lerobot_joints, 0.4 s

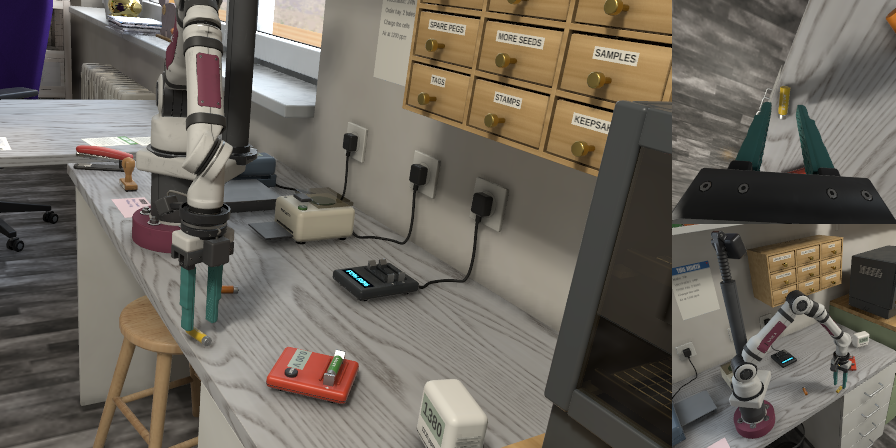R joints -32 43 102 -11 42 -40, 349 220 37, 0 0 -100, -88 47 0, 32. Camera 1168 592 517, -92 -21 -33, -26 96 11
{"j1.pos": -32.2, "j2.pos": 42.7, "j3.pos": 101.6, "j4.pos": -10.9, "j5.pos": 41.7, "j6.pos": -40.2, "grip.pos": 40}

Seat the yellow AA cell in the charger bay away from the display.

{"j1.pos": -32.3, "j2.pos": 45.7, "j3.pos": 101.6, "j4.pos": -9.8, "j5.pos": 37.9, "j6.pos": -39.0, "grip.pos": 40}
